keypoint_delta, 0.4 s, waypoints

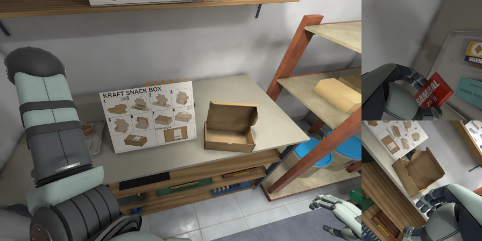R 374 480 95, -7 97 25, -26 -25 93, 37, tips 13 14 104, 18 64 105, 4 64 105, -10 64 102. L -567 544 397, 6 100 -3, 99 -7 -14, 42, tips 13 -12 104, 20 -66 105, 5 -67 105, -8 -36 47. Base. Head 33 47. Camera 681, 0 73 68, 100 0 0

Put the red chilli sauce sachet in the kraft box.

R500500500500501496498499504t500500500i500500500r500500500 L604490493491492456542501498t502479496i499514497m499506499r500500500 B500500500
